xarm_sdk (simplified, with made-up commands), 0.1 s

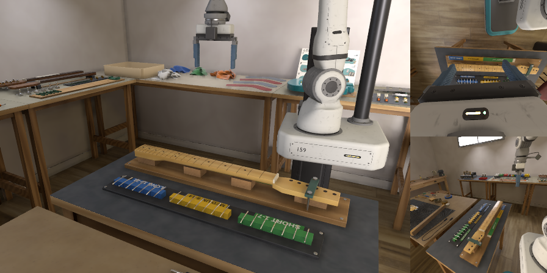R 217 -337 331, 0 0 -100, 0 100 0, 110. Base. Camera 1168 -18 456, -88 -32 -35, -35 94 0
arm.set_servo_cartesian([217.2, -337.4, 331.2, 180.0, 0.0, -180.0])
arm.set_gripper_position(850)
base.move(0.0, 0.0, 0.0)

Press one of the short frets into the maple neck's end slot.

arm.set_servo_cartesian([233.7, -321.0, 321.1, 180.0, 0.0, -174.0])
arm.set_gripper_position(541)
